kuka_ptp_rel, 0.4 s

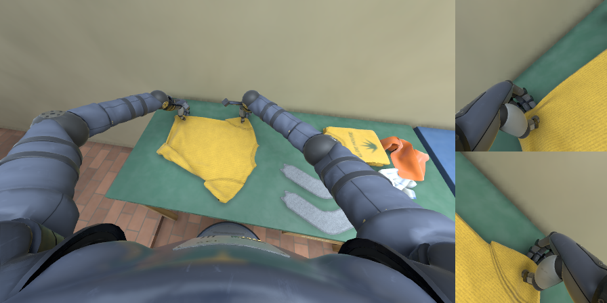R joints 59 7 -65 52 31 -59 44, 698 -44 816, -5 0 -100, 100 5 -5, 23, tips 15 28 124, 21 65 125, 4 67 125, -12 65 122, -28 67 110. L joints 72 37 -98 62 70 -31 25, 698 263 815, 2 -1 -100, -98 21 -2, 17, tips 16 -33 122, 21 -64 124, 4 -67 125, -12 -64 122, -28 -66 109. Torso joints 713. Base. Head 3 58. Camera 117 4 1410, 53 3 -85, 5 -100 0

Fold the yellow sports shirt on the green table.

R: PTP_REL {A1 -0.02, A2 0.07, A3 0.00, A4 0.12, A5 -0.01, A6 -0.03, A7 0.03}
R: GRIP(1.6)
R: SET_thumb({thumb_x 1.4, thumb_y 18.4, thumb_z -5.3})
R: SET_index({index_x -1.0, index_y -10.3, index_z -2.7})
R: SET_middle({middle_x 0.0, middle_y -6.0, middle_z -1.6})
R: SET_ring({ring_x 0.0, ring_y -7.2, ring_z 0.0})
R: SET_little({little_x -0.1, little_y -6.4, little_z -0.1})
L: PTP_REL {A1 0.02, A2 0.03, A3 -0.02, A4 0.10, A5 -0.12, A6 -0.02, A7 0.14}
L: GRIP(0.0)
L: SET_thumb({thumb_x 0.5, thumb_y -4.5, thumb_z -1.4})
L: SET_index({index_x -0.4, index_y 4.0, index_z -0.9})
L: SET_middle({middle_x 0.0, middle_y 3.1, middle_z -0.4})
L: SET_ring({ring_x 0.0, ring_y 2.4, ring_z 0.0})
L: SET_little({little_x -0.1, little_y 2.4, little_z -0.3})
